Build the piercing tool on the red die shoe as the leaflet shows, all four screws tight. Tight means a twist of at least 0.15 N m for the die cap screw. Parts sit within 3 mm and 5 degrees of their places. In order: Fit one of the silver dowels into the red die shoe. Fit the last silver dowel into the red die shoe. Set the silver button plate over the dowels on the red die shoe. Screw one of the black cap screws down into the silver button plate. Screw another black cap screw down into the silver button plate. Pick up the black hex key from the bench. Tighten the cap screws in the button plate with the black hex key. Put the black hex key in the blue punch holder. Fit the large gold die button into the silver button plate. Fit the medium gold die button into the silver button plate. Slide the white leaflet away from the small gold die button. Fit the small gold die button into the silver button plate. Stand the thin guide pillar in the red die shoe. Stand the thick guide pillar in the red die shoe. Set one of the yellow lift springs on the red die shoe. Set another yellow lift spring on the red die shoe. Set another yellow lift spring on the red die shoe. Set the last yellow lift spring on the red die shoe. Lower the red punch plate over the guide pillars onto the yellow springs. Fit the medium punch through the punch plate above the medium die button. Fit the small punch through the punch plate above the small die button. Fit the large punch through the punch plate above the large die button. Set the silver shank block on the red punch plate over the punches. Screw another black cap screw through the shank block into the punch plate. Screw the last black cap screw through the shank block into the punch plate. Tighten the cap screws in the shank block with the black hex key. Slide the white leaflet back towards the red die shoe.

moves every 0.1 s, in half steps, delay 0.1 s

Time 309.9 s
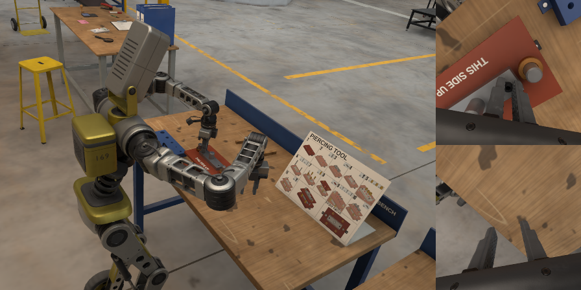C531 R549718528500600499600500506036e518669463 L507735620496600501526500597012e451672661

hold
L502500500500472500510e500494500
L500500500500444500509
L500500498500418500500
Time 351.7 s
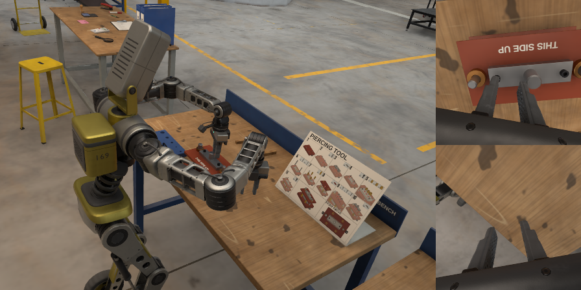C531 R549718528500600499600500506036e518668463 L519724599498600499466500594028e465670644

L450488545498398502500
L446494548498398502500
L444498550497398504500e440488557
L443500552497398504500
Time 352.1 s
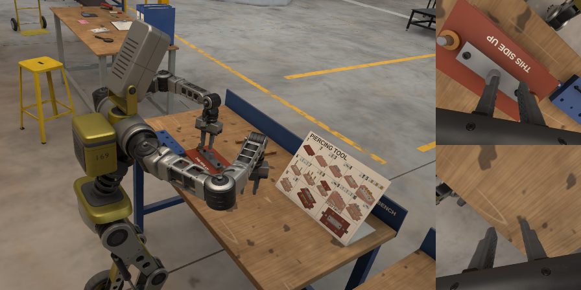C531 R549718528500600499600500506036e518668463 L507722610498600495410500543028e455669657

L445500552498398502500
L445500552498398500500
L445502552496398499500
L445500552496398499500
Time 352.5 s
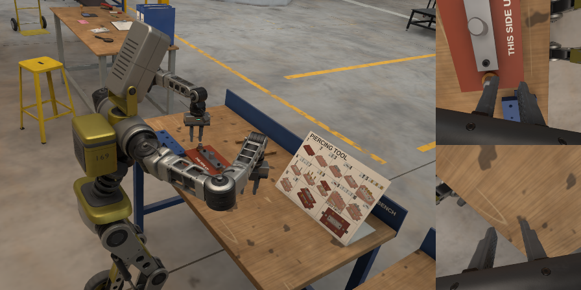C531 R549718528500600500600500506036e518669463 L495722621503600493406500466028e439667669

L445500554498398500500
L445502554498398500500e421496526
L445502552498398498500e418494521
L447504552500398498500e425496514
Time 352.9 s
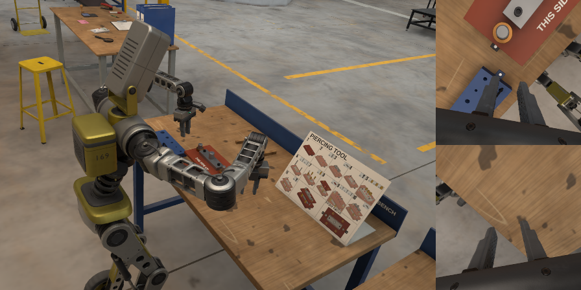C531 R549718528500600499600500506036e518669463 L483722633508600496457500410028e421667676

L449508551500400498500
L452510549500400498500
L452514547500398498500
L455518543500398498500
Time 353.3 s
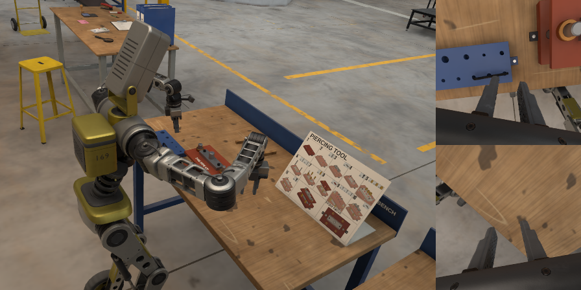C531 R549718528500600499600500506036e518669463 L471724644511599504533500406028e405667679

L457522542502398498500
L462526538502398500500e470506499
L464532533502398500500e480504499
L469538528504398499500
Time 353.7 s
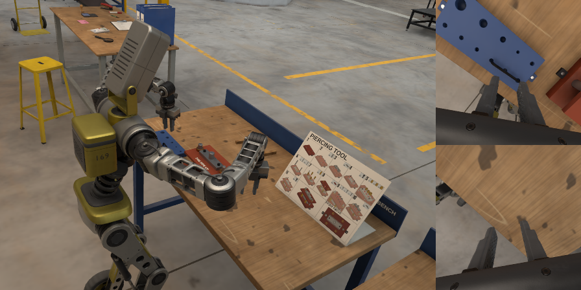C531 R549718528500600499600500506036e518669463 L462729653506599512590500456028e395670679

L472546522504400501500
L479552515502404500500
L489554508502412500500
L493544503502434500500
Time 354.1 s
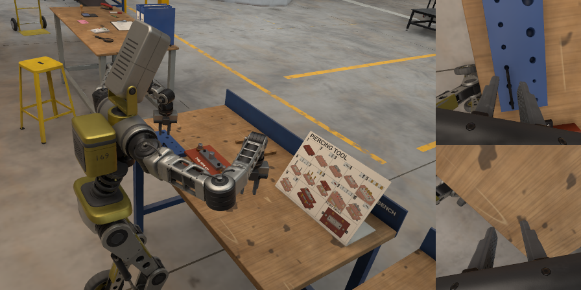C531 R549718528500600499600500506036e518669463 L457740658495599515596500529028e394674679

L498530500502458500500
L500516500500478500500
hold
L500500500500500500500
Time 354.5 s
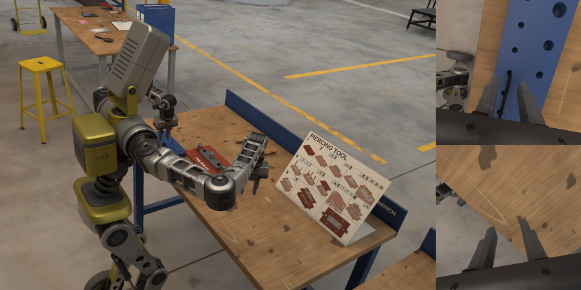C531 R549718528500600499600500506036e518669463 L456746658491599513583501555028e397677679

hold
L500502498
L500516500e506496501
L502532500e506504501
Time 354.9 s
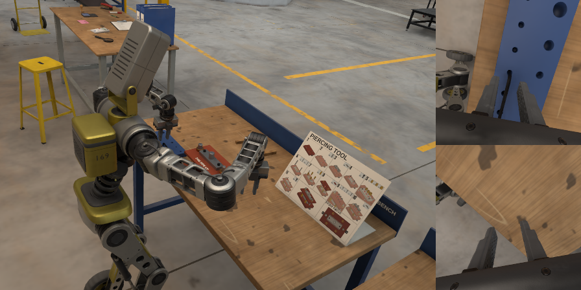C531 R549718528500600499600500506036e518669463 L456747658491599514584500555028e397677679

L504538501e508510501
L502536500
L502520500
L500506500
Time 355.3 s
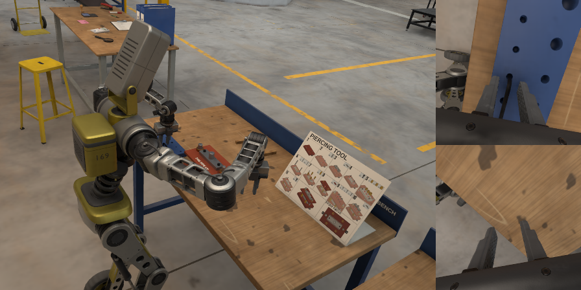C531 R549718528500600499600500506036e518669463 L457754658490599514584501555028e399678679

L500500500500500498500
L500500500500500498472
hold
hold
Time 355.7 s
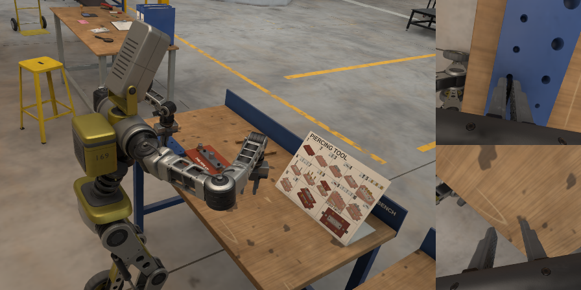C531 R549718528500600499600500506036e518669463 L457755658491599514584500555005e399679679

hold
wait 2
L500476500500502500500
L507448497500506500500
L530426478496518499500
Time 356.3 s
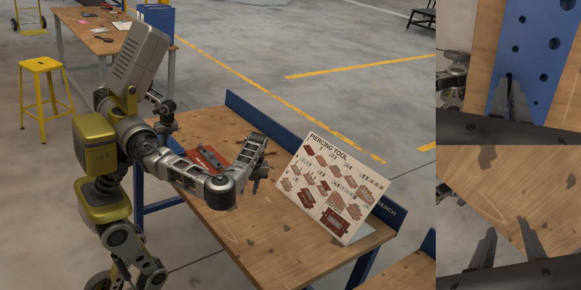C531 R549718528500600499600500506036e518669463 L457751658492599514584500554005e399678679

L556416456494532497500
L578422439494536497500
L592436429492536497500e603466486
L599444424492536499500
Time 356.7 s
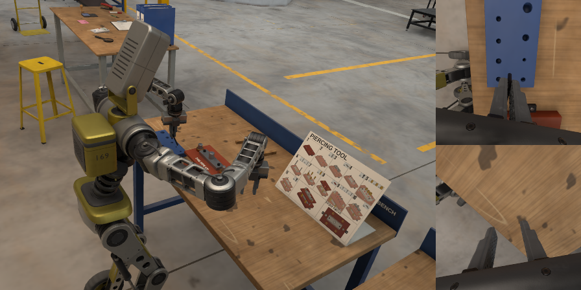C531 R549718528500600499600500506036e518669463 L471734647496599511594500533005e408672679

L599446424492536499500
L599446424492536499500
L599450424492536497500
L593466426492536499500
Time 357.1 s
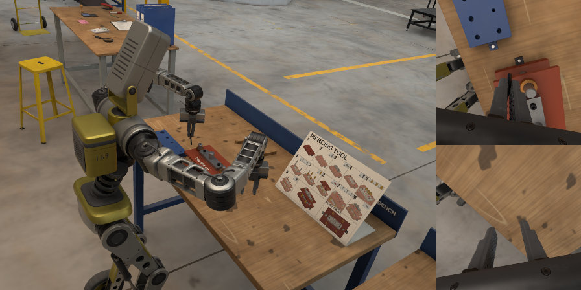C531 R549718528500600499600500506036e518669463 L493722630499600506600501505005e433666672

L581486436492536499500
L553514460492530499500
L523534483496518499500
L507526497498508500500
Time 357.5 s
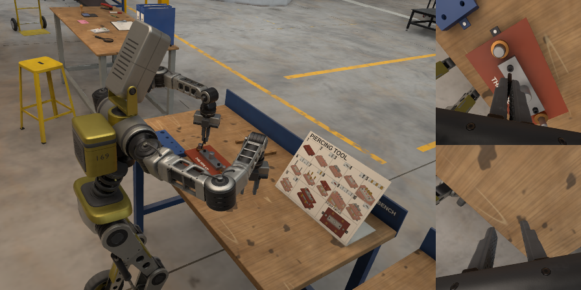C531 R549718528500600499600500506036e518669463 L507721618500600500598500481005e449666661

L500510500
hold
hold
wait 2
L498510500
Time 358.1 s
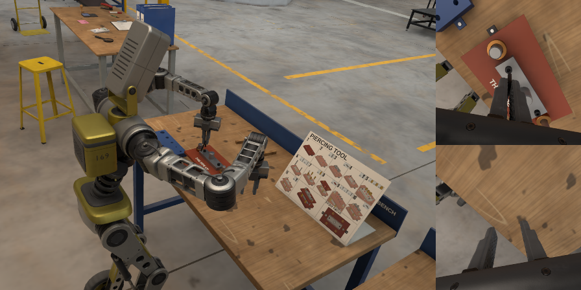C531 R549718528500600499600500506036e518669463 L508723618500600500598500479005e450668661

L498520500
L498522500
L498518500
L500512500
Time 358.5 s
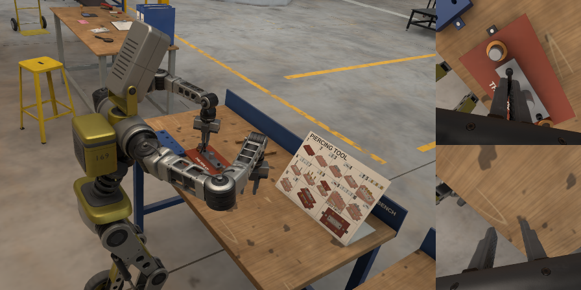C531 R549718528500600499600500506036e518669463 L507726618500600500598500479005e450669661

L500508502
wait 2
L500504500500500500500
L500502500
L502502502
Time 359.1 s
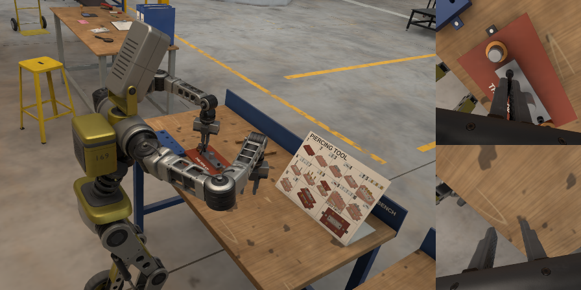C531 R549718528500600499600500506036e518669463 L507728618500600500598500479005e450670662

L504504503
L502504502
L497504504
L496504501
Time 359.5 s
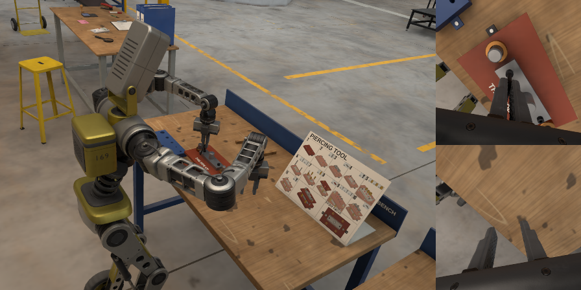C531 R549718528500600499600500506036e518669463 L507728618500600500598500479005e450670662

L496504497
L501504496
L503504496
L504504501
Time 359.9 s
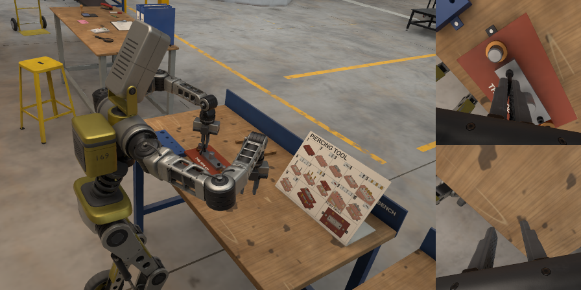C531 R549718528500600499600500506036e518669463 L507728618500600501598500479005e450670662

L504504503
L499504504
L497504504
L496504501
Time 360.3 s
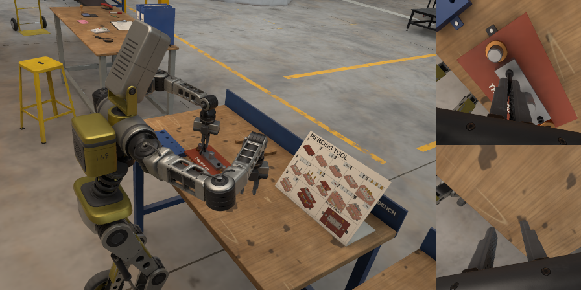C531 R549718528500600499600500506036e518669463 L507728618500600500598500479005e450670662

L496504497
L499504496
L503504496
L504504501
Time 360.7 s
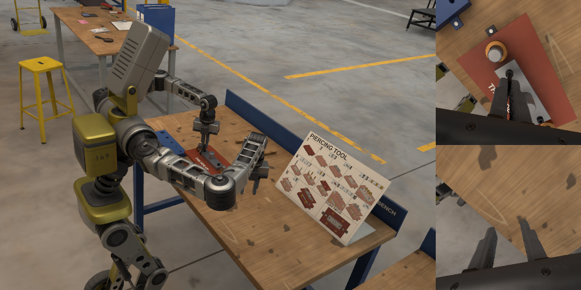C531 R549718528500600499600500506036e518669463 L507728618501600501598499479005e450670662

L504504503
L499504504
L497504506
L498504502
